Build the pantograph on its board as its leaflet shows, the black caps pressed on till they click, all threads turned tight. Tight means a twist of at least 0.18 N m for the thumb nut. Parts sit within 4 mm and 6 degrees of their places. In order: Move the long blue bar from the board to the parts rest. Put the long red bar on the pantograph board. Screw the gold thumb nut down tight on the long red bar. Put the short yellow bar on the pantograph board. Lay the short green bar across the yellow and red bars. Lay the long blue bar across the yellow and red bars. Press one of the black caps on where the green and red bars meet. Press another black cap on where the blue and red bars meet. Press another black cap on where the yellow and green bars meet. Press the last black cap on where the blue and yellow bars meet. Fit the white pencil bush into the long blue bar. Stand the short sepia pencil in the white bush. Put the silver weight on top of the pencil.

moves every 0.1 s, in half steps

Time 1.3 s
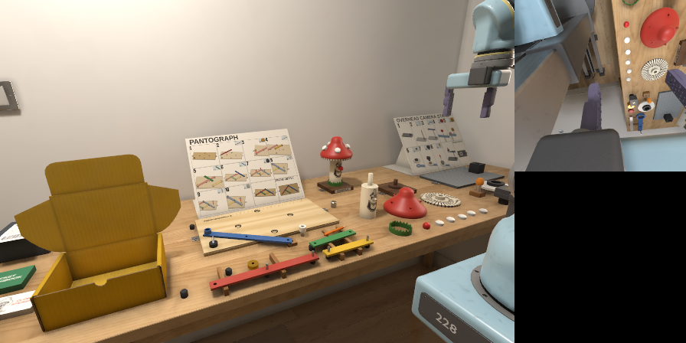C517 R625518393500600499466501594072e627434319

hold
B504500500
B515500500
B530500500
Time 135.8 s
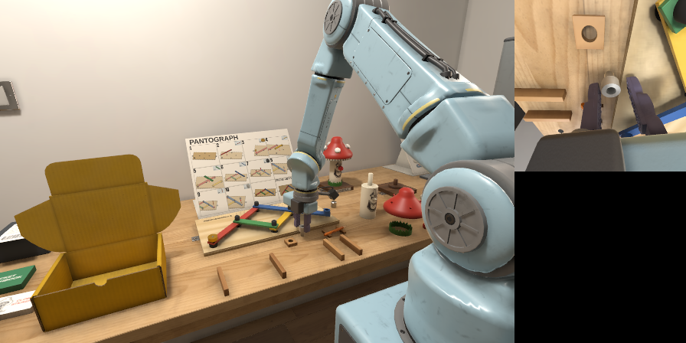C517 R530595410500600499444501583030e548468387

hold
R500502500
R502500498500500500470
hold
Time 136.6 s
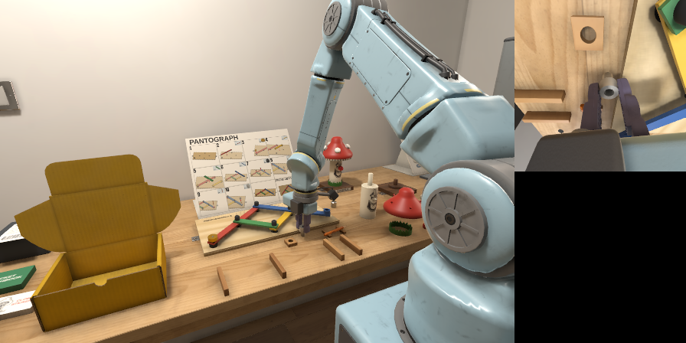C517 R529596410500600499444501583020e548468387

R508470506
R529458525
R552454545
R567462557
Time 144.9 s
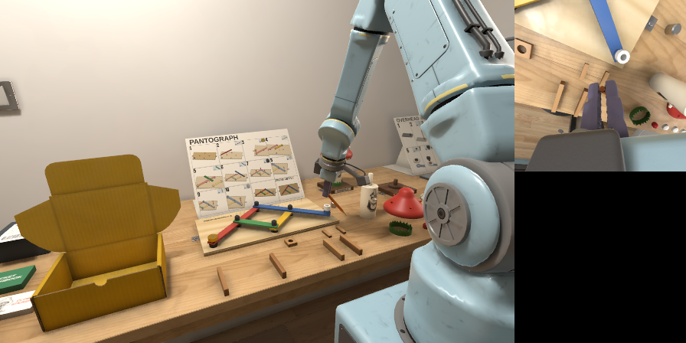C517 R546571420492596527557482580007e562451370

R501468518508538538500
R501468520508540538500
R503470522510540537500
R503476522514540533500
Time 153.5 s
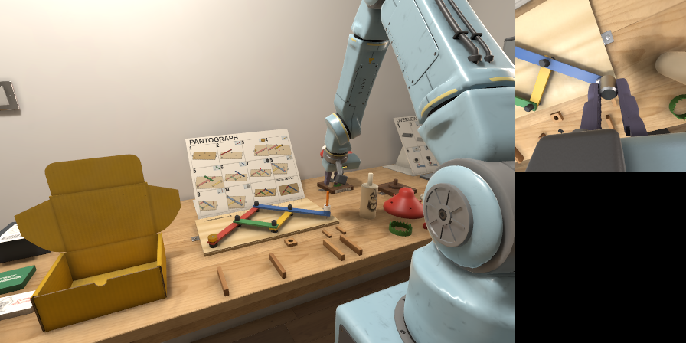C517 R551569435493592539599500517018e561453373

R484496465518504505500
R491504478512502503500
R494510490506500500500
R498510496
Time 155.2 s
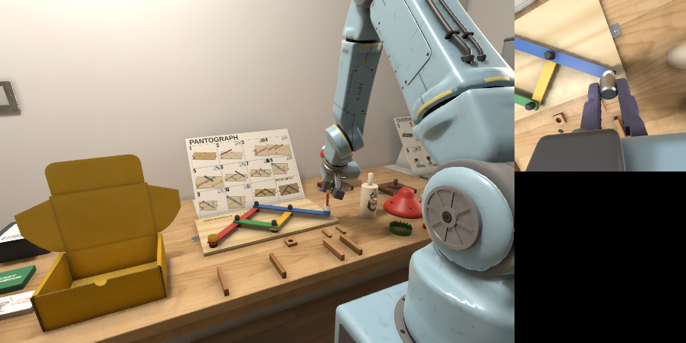C517 R548573430493588548599500515018e556453373

R500502502478500497500
R500502502470500495500
R500502502466500494500
R500502502464500494500
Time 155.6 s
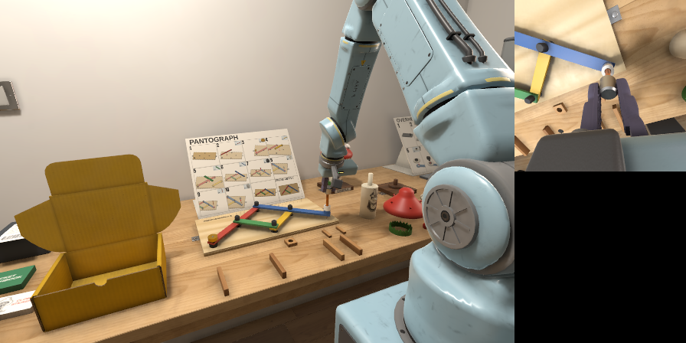C517 R548573430496596526599500515018e557454374

R500502502464500492500
R500504502464500492500
R498506502468500494500
R500508502480500497500
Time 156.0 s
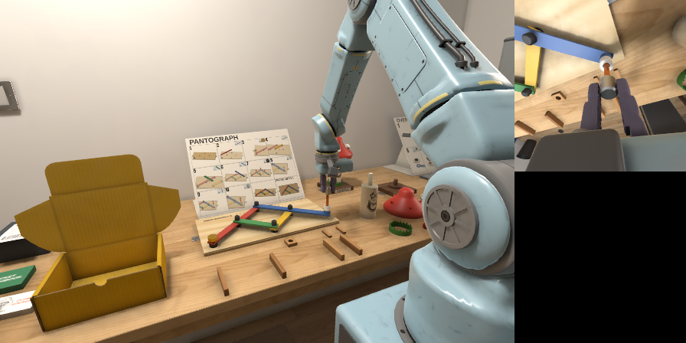C517 R548574431500600502599500515018e557458379

R500510502490500500500
R500510500
R500510500
R498508500
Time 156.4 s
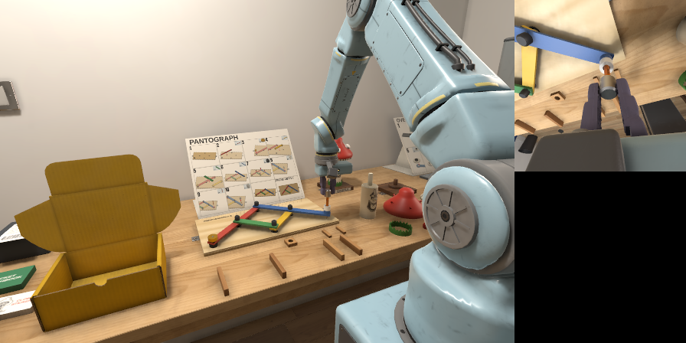C517 R548576431500600500599500515018e557461381

hold
R500500500
hold
R500500500500500500510
R500500500500500500509
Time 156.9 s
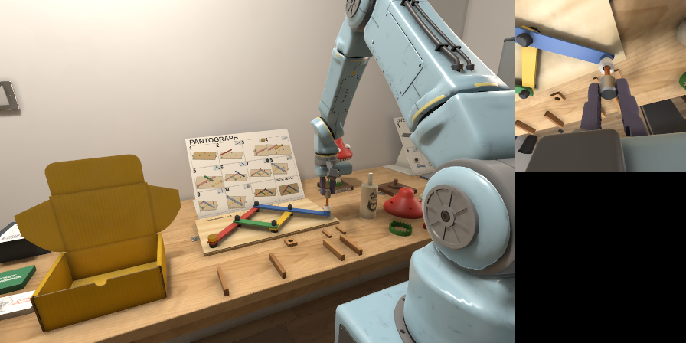C517 R548577431500600500599500515019e557461382

hold
hold
hold
R500488500
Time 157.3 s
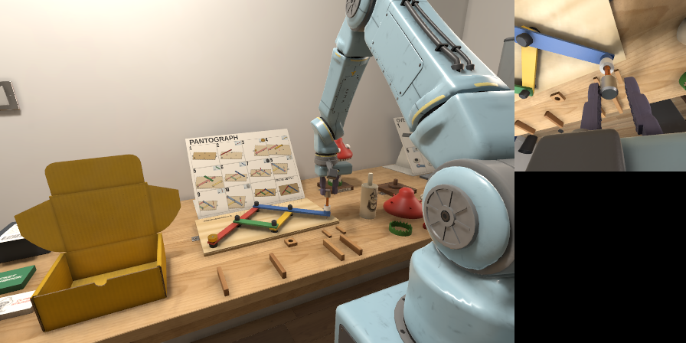C517 R548577431500600500599500515028e557461382

R500472498
R505452478
R512440455500500500503
R514442449
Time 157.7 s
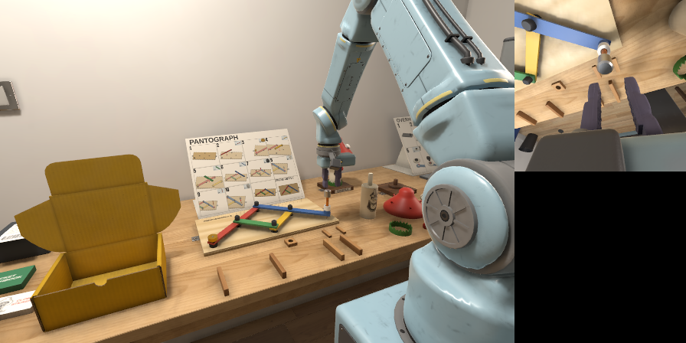C517 R549567426500600500599500515028e558454374

R510458456
R508474468
R505482478
R505488488
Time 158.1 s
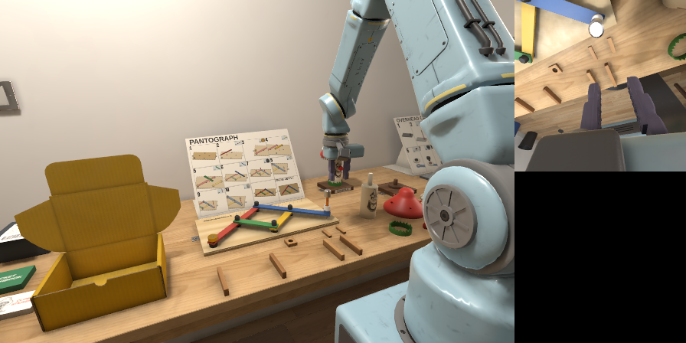C517 R551560418500600500599500515031e559447365

R502494494
R500498498
R500500500
hold
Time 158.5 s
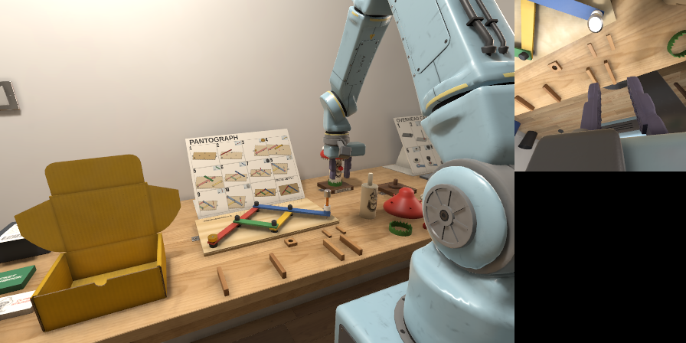C517 R551559418500600500599500515031e559447364

hold
R500500500
hold
hold
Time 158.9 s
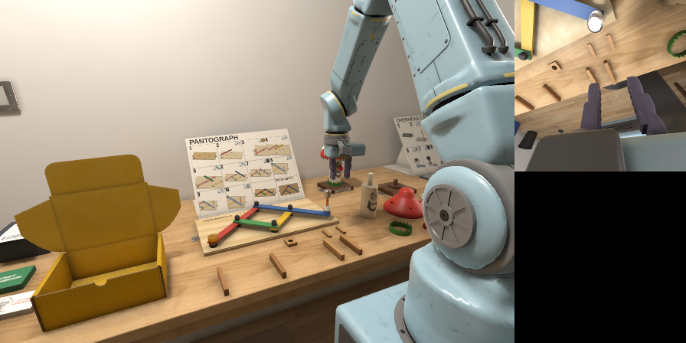C517 R551559418500600500599500515031e559447364

hold
hold
hold
hold
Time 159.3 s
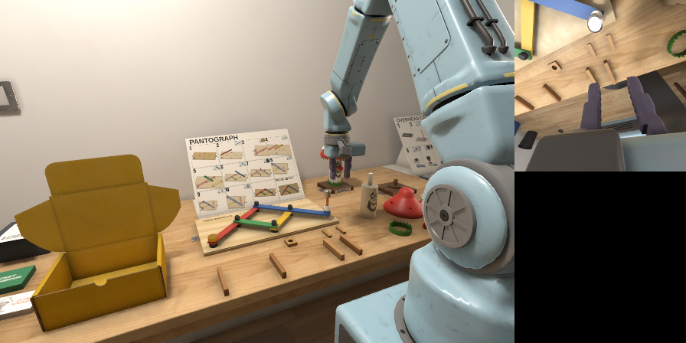C517 R551559418500600500599500515031e559447364

done
